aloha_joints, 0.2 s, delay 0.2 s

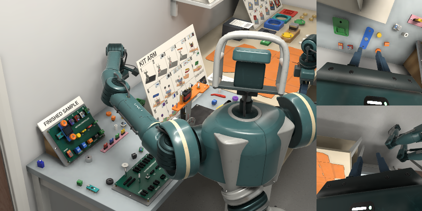R joints 93 97 -63 125 -72 115 -25, 271 -411 959, 0 0 -100, -84 55 0, 40. L joints 102 18 -107 41 -73 89 -122, 635 219 877, 1 0 -100, -61 80 -1, 40. Torso joints 252. Base. Camera -1003 693 1935, 78 -31 -54, -37 -93 0
[1.773, 0.322, -1.875, 0.720, -1.269, 1.547, -2.124, 0.37, 1.626, 1.686, -1.095, 2.180, -1.254, 2.000, -0.428, 0.37, 0.252, 0.000, 0.000, 0.000]

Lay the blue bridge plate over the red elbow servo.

[1.677, 0.247, -1.863, 0.612, -1.285, 1.495, -2.342, 0.37, 1.626, 1.687, -1.096, 2.180, -1.254, 1.999, -0.430, 0.37, 0.252, 0.000, 0.000, 0.000]
